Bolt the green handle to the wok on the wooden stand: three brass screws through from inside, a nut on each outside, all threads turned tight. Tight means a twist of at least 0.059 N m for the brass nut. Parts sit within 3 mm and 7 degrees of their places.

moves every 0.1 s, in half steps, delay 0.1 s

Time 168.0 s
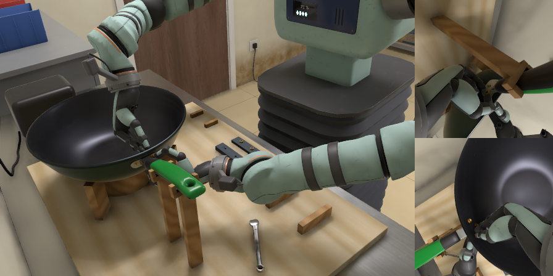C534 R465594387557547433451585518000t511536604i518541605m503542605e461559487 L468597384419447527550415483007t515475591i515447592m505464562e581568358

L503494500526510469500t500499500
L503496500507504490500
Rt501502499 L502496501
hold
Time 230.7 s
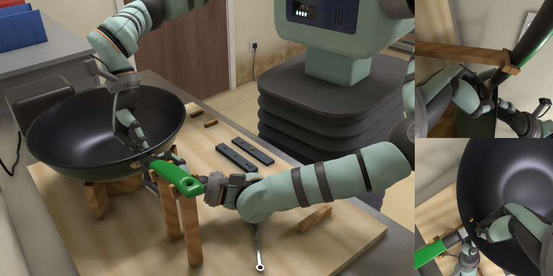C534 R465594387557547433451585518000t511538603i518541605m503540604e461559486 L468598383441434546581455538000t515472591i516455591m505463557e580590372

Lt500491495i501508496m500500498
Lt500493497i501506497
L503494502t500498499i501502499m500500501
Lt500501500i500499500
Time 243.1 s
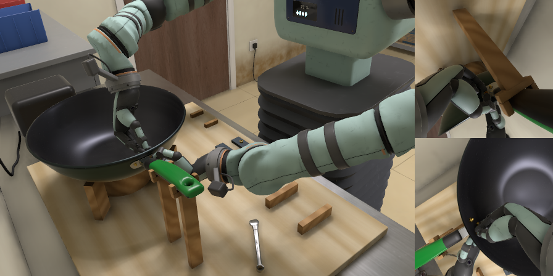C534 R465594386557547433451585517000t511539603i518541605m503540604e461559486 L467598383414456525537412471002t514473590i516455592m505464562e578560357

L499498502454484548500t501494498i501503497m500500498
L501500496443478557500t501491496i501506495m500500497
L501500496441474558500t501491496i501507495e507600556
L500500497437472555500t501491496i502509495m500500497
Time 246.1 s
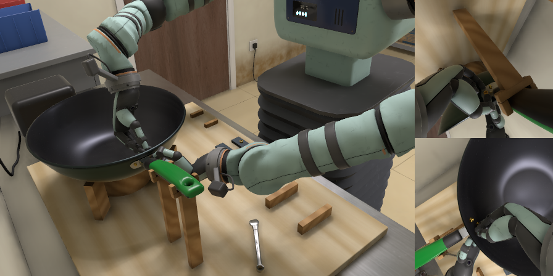C534 R465594386557546433451586517000t511539603i518541605m503540604e461559486 L468597383414456525537412471007t514474591i515447592m505464562e578560357

L502500501i500505500
Lt500502500i501505500
Li501505500
Lt500502499i501505499
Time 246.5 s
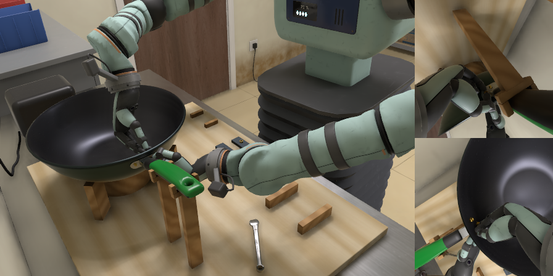C534 R465594386557546433451586517000t511539603i518541605m503540604e461559486 L468598383414456525537412471001t514472591i515453592m505464562e578560357

L500498503485494516500t500496498i500502498
L500498503461486541500t501494498m500500498
L501498498446480554500t501493498i501503498m500500497
L500498497441476558500i501504498
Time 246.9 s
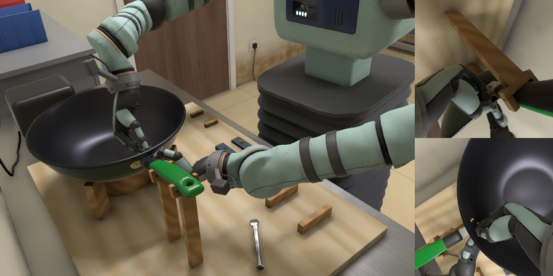C534 R465594386557546433451586517000t511539603i518541605m503540604e461559486 L467598384419448528550415485000t514472590i516455591m505464562e581570359

L500498497439474557500t501494498i501505498m500500497
L500500497439472554500i501506497m500500497
L501500498454478538500t500493497i501507496
L503498500479490517500i501508495m500500497
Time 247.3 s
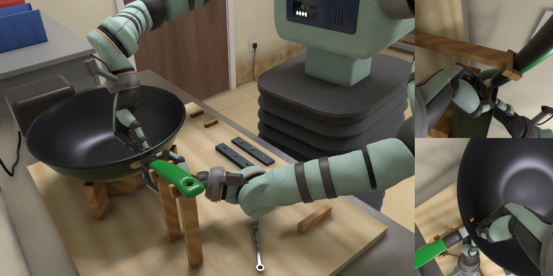C534 R465594386557546432451586517000t511539603i518541605m503540604e461559486 L467597384439434543579447531000t515470590i516454592m506463558e581588370

Lt500492496
Lt500495497i501506497m500500498
Lt500496498i501505498m500499498
Li501504498
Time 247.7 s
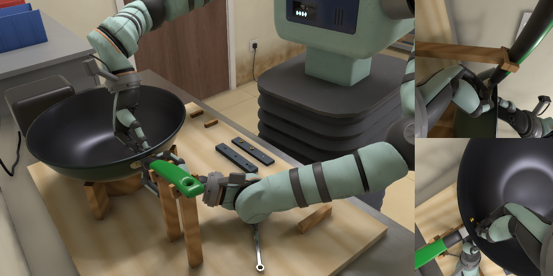C534 R465594386557546433451586517000t511539603i518541605m503540604e461559486 L467597384442433546581456539000t515470591i516455592m506463555e579590372

L504496501t500498499i500502499m500500501
Lt500501500i499500500
L504496501i500499500
L504496501501500498500t500502500i500498499
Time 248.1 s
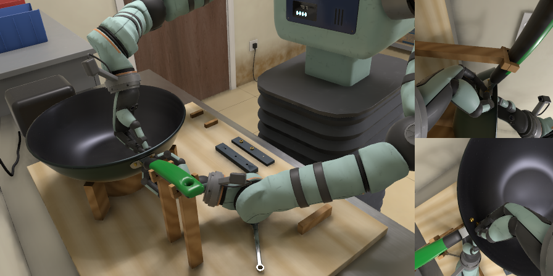C534 R465594386557546433451586517000t511539603i518541605m503540604e461559486 L468597384442433546581456539000t515471591i515454592m506463555e580590372

L504496501522510481500t500503500i500498499
L503494502548520464500t500504500i500496499
L505496504559524452500t500502500i499497500
L504494501561526446500
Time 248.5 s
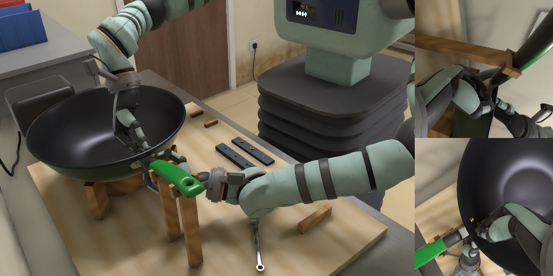C534 R465594386557546433451586517000t511539603i518541605m503540604e461559486 L468597384435434539576439523004t515473591i515451591m506463555e582587368

L503494502559524442500i500498500m500500503
L503494502555522441500i500498500m500500505
L504494498536514460500m500500505
L502496497513506483500m500500504
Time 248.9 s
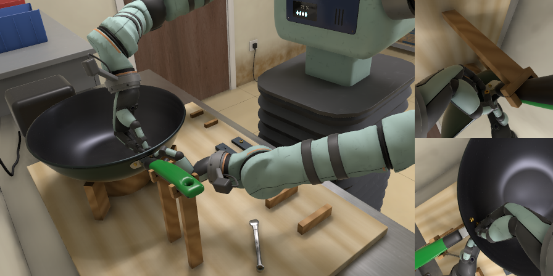C534 R465594386557546433451586517000t511539603i518541605m503540604e461559486 L468597384415454525540412474006t515474591i515448591m506463559e579561357

L502496501502502497500
hold
Lt499498500i500501500
Lt499495500i500505500
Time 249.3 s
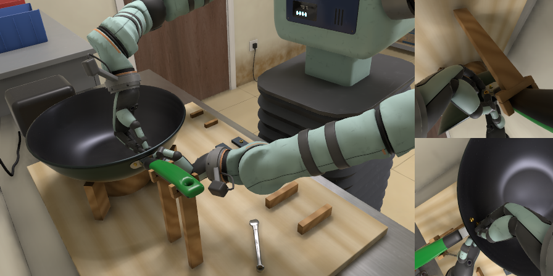C534 R465594386557546433451586517000t511539603i518541605m503540604e461559486 L468597383413456524536412470006t515474591i515447591m506463562e578560357

L502498501
Li500505500
Lt500502500i500505500
Li500505500
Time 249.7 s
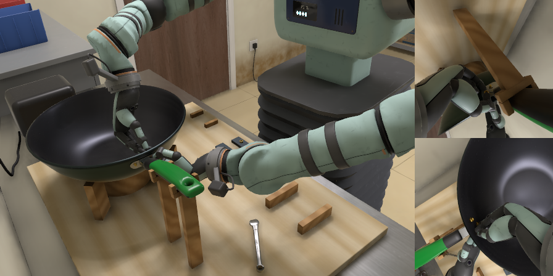C534 R465594386557546433451586517000t511539603i518541605m503540604e461559486 L468597383414456524536412471001t514471591i515452592m506463562e578560357

L500498500499500502500i501505500
L499498502480494523500t501496498i501502498
L499498502458484546500t501493497i501504497m500500498
L502500497445478556500t501490495i501506495m500500497
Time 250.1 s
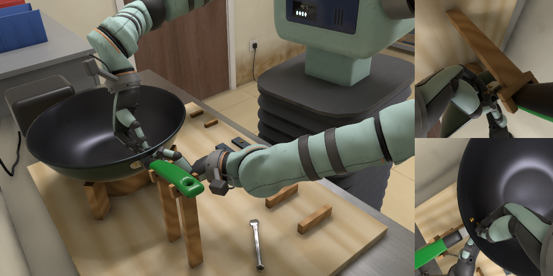C534 R465594386557546432451586517000t511539603i518541605m503540604e461559486 L467597384418449527548414481001t515472590i516455592m506463562e579564358

L502500497439476557500t501490496i501507496
L500500497437474555500i502508495m500500497e495582559
L500500497440472552500i502509495m500500497
L503500500459480534500
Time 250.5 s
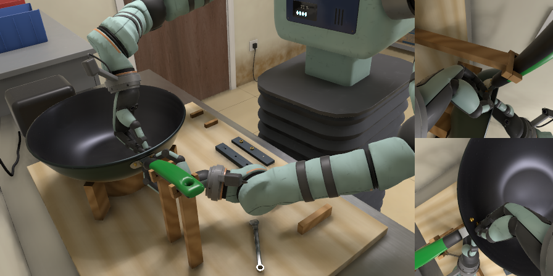C534 R465594386557546432451586517000t511539603i518541605m503540604e461559486 L467597384437434542578443527000t515470590i516455591m506463558e582586368

L504498501485492513500m500500497
Lt500492496i501508495
Lm500500498
Lt500491496i502509495m500500498
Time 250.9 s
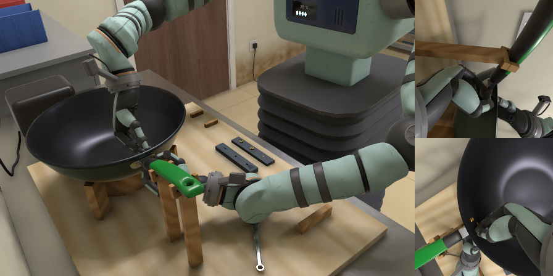C534 R465594386558546433451586517000t511539603i518541605m503540604e461559486 L467597384442433546581456539000t515470590i516455592m506463555e580591373

Lt500493497i501507496
Lt500498499i500502499m500500501
Lt500501500i500499500
L504496501t500502500
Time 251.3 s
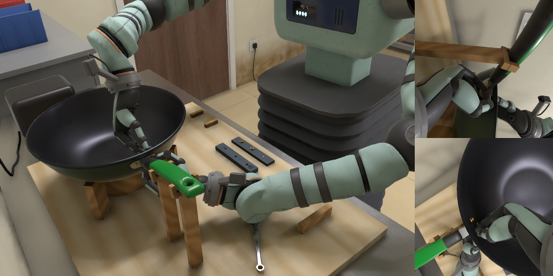C534 R465594386557546433451586517000t511539603i518541605m503540604e461559486 L468597384442433546581456538000t515470591i515454592m506463554e580591373

L504496501505502496500t500503500i500498500
L503496500526512479500t500503500i500498500
L504494501550522460500t500504500i499496499
L505494504562524449500t500501500
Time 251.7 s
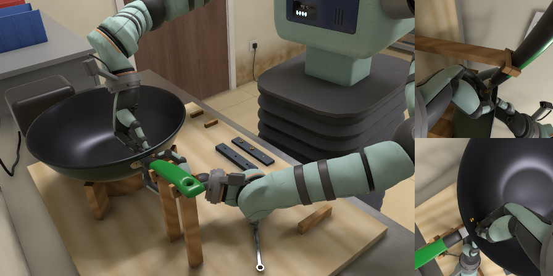C534 R465594386558546433451586517000t511539603i518541605m503540604e461559486 L468597384437434541577442526003t515473590i515452592m506463555e581589371

L505496504560524445500i499496500m500500502
L503494502558524444500i500498500m500500505
L503494500553522444500
L504496498532514464500m499500505
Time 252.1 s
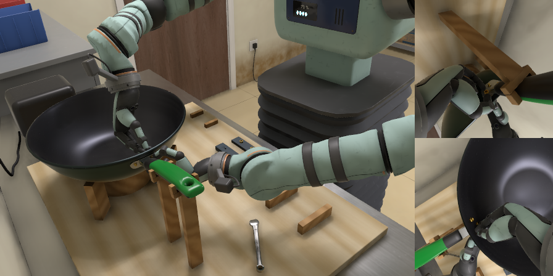C534 R465594386557546432451586517000t511539603i518541605m503540604e461559486 L468597384418449526547414480006t515474591i515448592m506463558e582572360

L502496497510504487500
hold
Lm500500501
L502496501t500498500i500503500
Lt500495500i500505500
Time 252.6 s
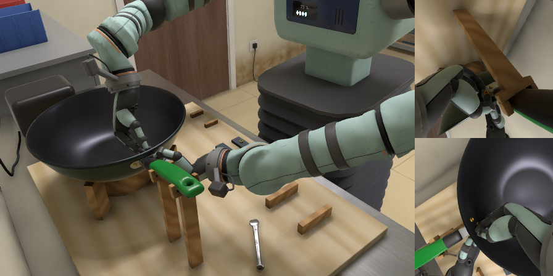C534 R465594386557546433451586517000t511539603i518541605m503540604e461559486 L468597383414456524537412471006t515474591i515447592m505464562e578560357

L502498501
Li501505500
Lt500502500i501505500
Li501505500
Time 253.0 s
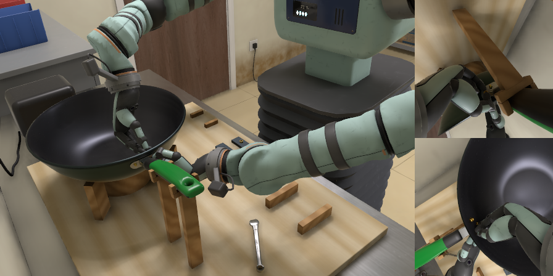C534 R465594386557546433451586517000t511539603i518541605m503540604e461559486 L468597383414456525537412471000t515471591i515452592m505464562e578560357

L500498503496498505500t500499499i500501499
L499498504476492525500t500495498i500502498m500500499
L499498502454484548500m500500498
L501500496443478557500t501494498i501504498m500500497
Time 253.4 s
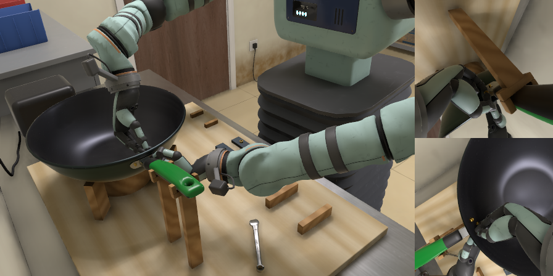C534 R465594386557546433451586517000t511539603i518541605m503540604e461559486 L467597384417451526545413479000t515472590i516454592m505464562e580566358

L501500496439474557500t501494498
L500498497437472555500i501505498m500500497
L500498497442474549500t501494497i501506497
L501500498465484529500t501493497i501507496m500500497
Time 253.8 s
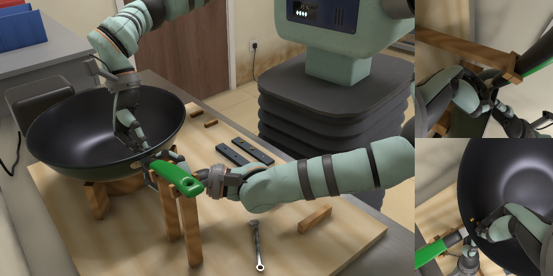C534 R465594386557546432451586517000t511539603i518541605m503540604e461559486 L467597384438434542578445530000t515470590i516454592m505464558e580589371

L503498500490494510500
Lt500496498i500505498m500500497
hold
L503496500500500500500i500504498
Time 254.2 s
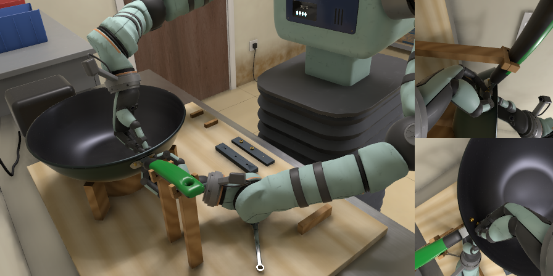C534 R465594386557546432451586517000t511539603i518541605m503540604e461559486 L467597384441433546581456539000t516470591i516454592m505463556e580590373

L504496501t500499499i501501499m500500501
Lt501500500i500499500
L504494501t500502500i500499500
L504494501504502498500t500503500i500498500
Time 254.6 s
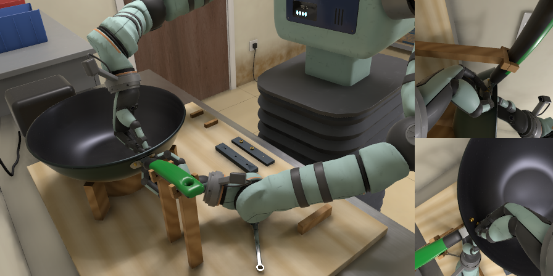C534 R465594386557546432451586517000t511539603i518541605m503540604e461559486 L468597384441434546581455539000t516470591i516453592m505463556e580590372

L503496502527512481500t500503500i501498500
L503496502552522459500t500504500i500496499
L504494501560526448500t500502500i500496499
L504494501560524445500t500501500m500500501
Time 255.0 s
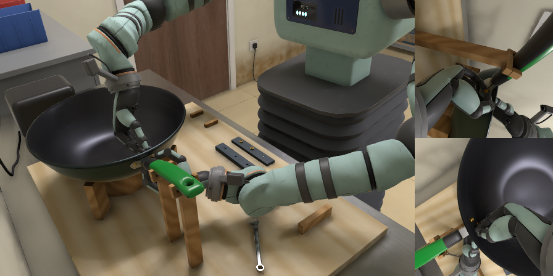C534 R465594386557546432451586517000t511539603i518541605m503540604e461559486 L468597384432436536572432515005t516474591i516450592m505463556e583582365

L503494502558524444500i499498500m500500504
L503494502554522446500t499499500m500500505
L504496498532512464500i499500500m500500505
hold
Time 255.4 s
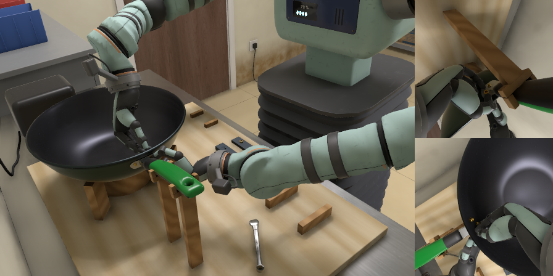C534 R465594386557546432451586517000t511539603i518541605m503540604e461559486 L468597384416452525542413475007t515474591i515447591m505464559e579564357

hold
hold
L502498501t500496500i500504501
hold
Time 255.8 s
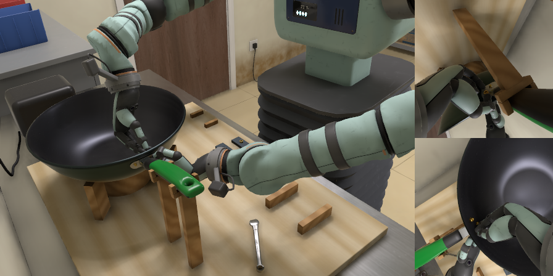C534 R465594386557546432451586517000t511539603i518541605m503540604e461559486 L468597383414456524537412470006t515474591i515447591m505464562e578560357

L500498503t500496500i501505500
Lt500502500i501506500
L502498501i501506500
L502498501495498504500i501505499
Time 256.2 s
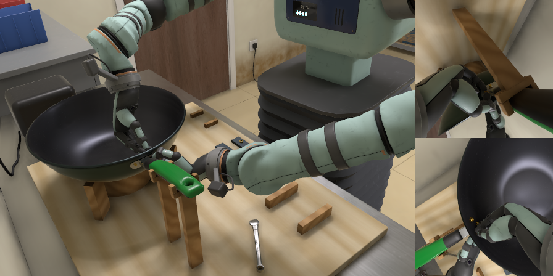C534 R465594386557546433451586517000t511539603i518541605m503540604e461559486 L467598383414456525537412471001t515472591i516453592m505464562e578560357

L500498503476492525500t500497499i500502498
L499498502455484549500t500494498i500503497m500500498
L501498496443478557500t501491496i501505496m500500497
L501500496439474557500t501491496i502506496
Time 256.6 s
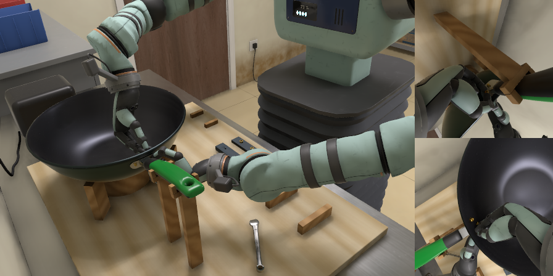C534 R465594386557546432451586517000t511540603i518541605m503540604e461559486 L467597384427440532563422500000t515471590i516455591m505464560e582578363

L500500497437472555500i502508495m500500497
L502500497442474549500m500500497
L502498497464482530500t501492496i499509495
Lt501491496m500500497
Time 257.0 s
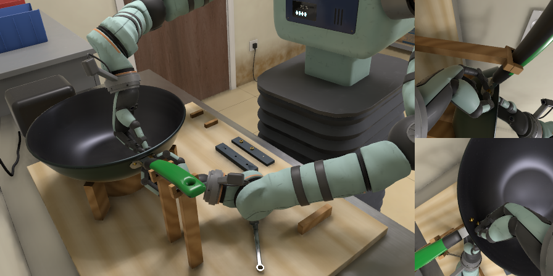C534 R465594386558546432451586517000t511539603i518541604m503540604e461559486 L467598384441434546581455538000t515471590i520455592m505463557e580590373

hold
Lt502492496m500500498
R506500499 Lt503491495m500499498
Lt502493496i501507496
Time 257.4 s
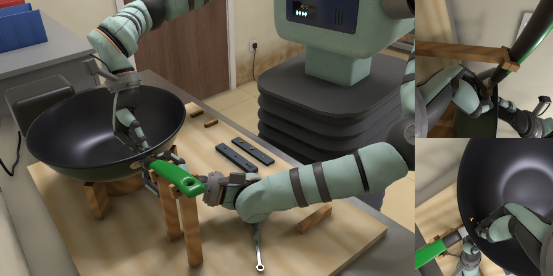C534 R465594387557546432451586517000t511540603i518541605m503541604e461559486 L467598384441433546581456539000t514471590i516455592m505463555e580590373

L504494498t500498499i500502499m500500501
L506494499t499500500i500499500
Lt500502500
L504494501505502496500t500503500i500498500
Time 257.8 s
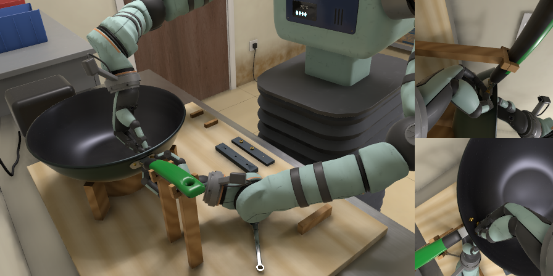C534 R465594387557546432451586517000t511540603i518541605m503541604e461559486 L468597384441433546581456539000t514470590i516454592m505463555e580590373

L503494502526512479500t500504500i500498500
L503496502549522459500t500504500i500496500
L503496502560526448500t500502500i499496499
L505494504561526446500
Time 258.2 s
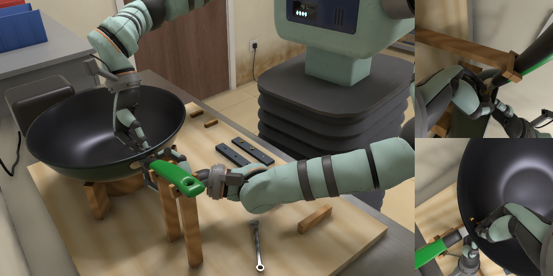C534 R465594386557546432451586517000t511540603i518541605m503540604e461559486 L468597384432436536572432515005t514475590i516451592m505463555e582586368

L505494504558524444500t500499500i499497500m500500503
L504494501553520445500t501499500m500500505
L502496497532512464500m500500505
Lm500500504
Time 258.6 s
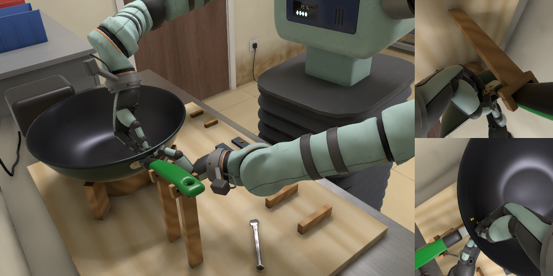C534 R465594386557546432451586517000t511540603i518541605m503540604e461559486 L468597383415454524540412473007t514474590i515447591m505463559e580564357

Lm500500502
Lm500500502
Lt500498500i500503500
Lt500496500i501505500
L502498504
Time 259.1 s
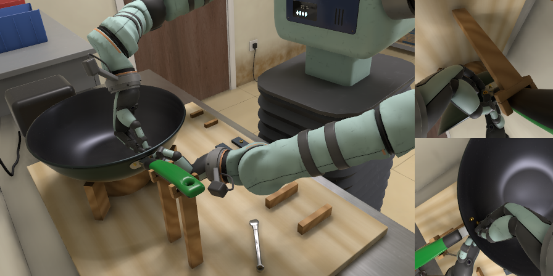C534 R465594386557546432451586517000t511540603i518541605m503540604e461559486 L467597383414456525537412471006t515474590i515447592m505464562e578560357

Lt500497500i501505500
L502498501t500502500i500505500
Li500505500
L502498501498498503500t500501500i500501500
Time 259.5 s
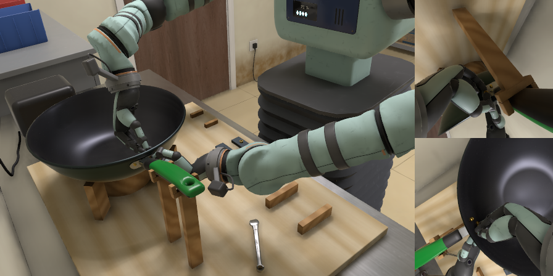C534 R465594386557546432451586517000t511540603i518541604m503540604e461559486 L467598383414456525537412471001t515472590i516454592m505464562e578560357

L500498503476492525500t500496498i500502498m500500499
L499498502454484548500t501494498i501504497m500500497
L501500498443478557500t500493498i501505497
L502500497439474557500t500493497i501505497m500500497
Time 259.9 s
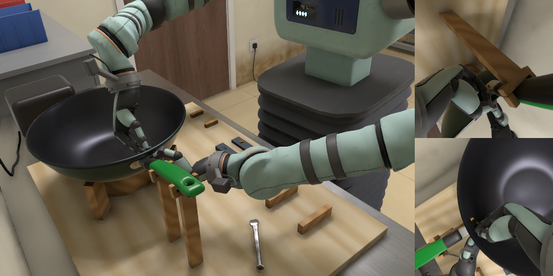C534 R465594386557546432451586517000t511540603i518541604m503540604e461559486 L467597384421445529554416489000t515472590i516455591m505464561e581572360

L500500497437472555500i501506496m500500497
L500498497441474551500t501493496i502507495
L503500500464482530500t501492496i502508495m500500497
Lt501491496
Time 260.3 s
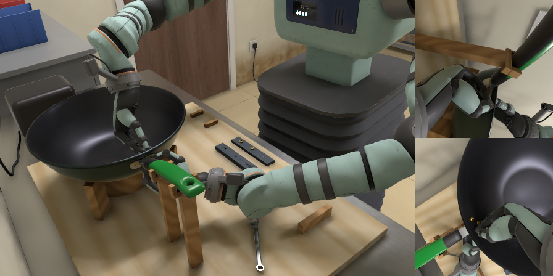C534 R465594386557546432451586517000t511540603i518541604m503541604e461559486 L467597384440434544580450533000t515471590i516454591m505463557e580588371

Li499509495m500500497
L505492496499500502500
hold
Lt502491496i496509495m500499498
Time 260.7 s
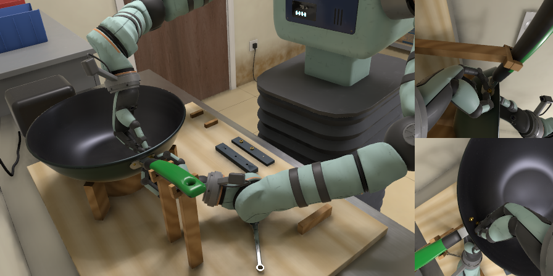C534 R465594386558546432451586517000t511539603i518540604m503541604e461559486 L467598384441433546581455538000t514470590i522455592m505463554e580590373

Lt502494497i496506496m500499499
L504492498t501498499i499502498m500500501
L504492501t501501500i505500500m500501501
Lt501502500i504499500
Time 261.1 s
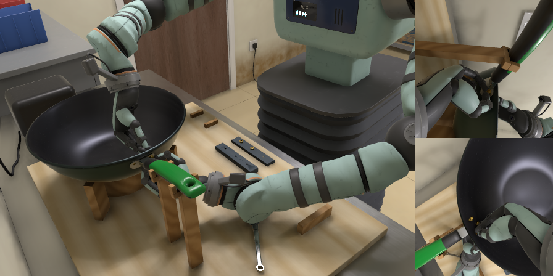C534 R465594387557546432451586517000t511540603i518540604m503541604e461559486 L468598384442433546581456539000t513470590i519455592m505463553e580590372

L504492498505502496500t500503500i503499500
L505492496530512477500t500504500i502498500
L507492498553522457500i500493500m500500503
L507492498560526448500i496491501m500500505
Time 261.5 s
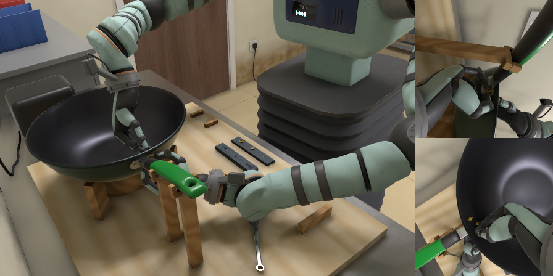C534 R465594386558546432451586517000t511539603i518540604m503541604e461559486 L467597384438434542579446530001t514472590i522454591m505464554e581588370

L506494499563526445500i495492501
L503496502559524442500m500500503
L503496502551520446500i497500500m500500503
L504496498530510465500t501500501i498502500
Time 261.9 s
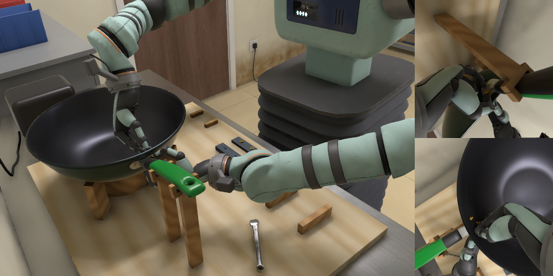C534 R465594386557546432451586517000t511540603i518540604m503541604e461559486 L467597384418449526547414479008t514474590i518445592m505464559e579564357

Lm500500502
Li498502499m500500502
L504496501500502500500
hold
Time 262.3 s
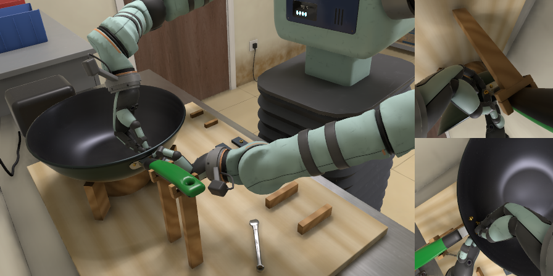C534 R465594386557546432451586517000t511540603i518540604m503541604e461559486 L467597383414456524537412471007t515474591i516447592m505464561e578560357

L502496501500500500500
hold
hold
L502500501t500498500i501503501
Lt500496500i501504501
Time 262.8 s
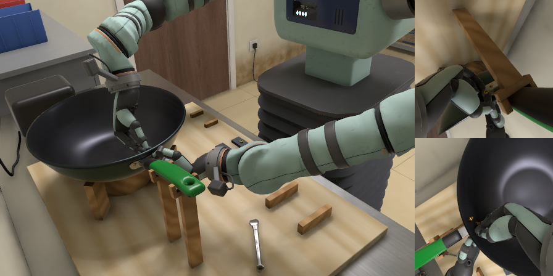C534 R465594386557546432451586517000t511540603i518540604m503541604e461559486 L468597383414456525537412471006t515474591i515447591m506464562e578560357

Li501505500
L502498501t500496500i500505500
Lt500502500i500505500
L502498501496498505500t500502499i500505499
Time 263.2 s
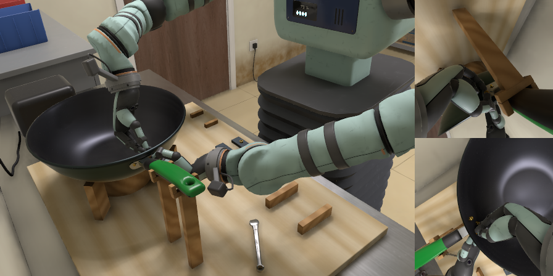C534 R465594386557546432451586517000t511540603i518540604m503541604e461559486 L467598383414456525537412471001t515471591i516452592m505464562e578560357

L500498503475492526500t500498498i500502498
L499498502454484548500t500495498i500502498m500500498
L501498498443478557500i500502498
L502500497441474558500t501495498i501504498m500500497e508602559
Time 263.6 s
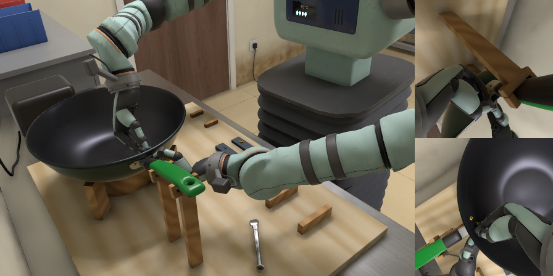C534 R465594386557546432451586517000t511540603i518540604m503541604e461559486 L467597384421446529554416489000t515472590i516455591m506464562e581572360

L500500497437472555500t500495498i501505498m500500497
L501498498442474549500t500495498i501506497
L503498500465484529500t500494498i501507497m500500497
L503496500489494511500t501493497
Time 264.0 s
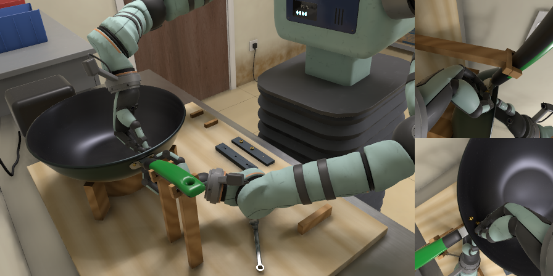C534 R465594386557546432451586517000t511540603i518539604m503541604e461559486 L467598384441434546580453536000t515471590i516454591m506464558e580590373

Lt501492497i502508496m500500497
L503496502t501492496i502509495
Lt501494497i501507496
Lt500498499i498503498m500500501
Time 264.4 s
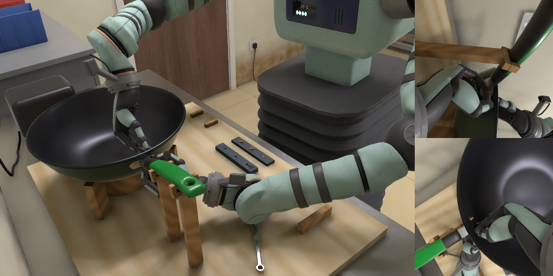C534 R465594386557546432451586517000t511540603i518539604m503541604e461559486 L467598384442433546581456538000t515470590i518454592m506464555e580590373

L504494501t500501500i498500500
Lt500502500i499499500
L503494502504502495500t500503500i499498500
L503494502527512478500t500504500i500497499
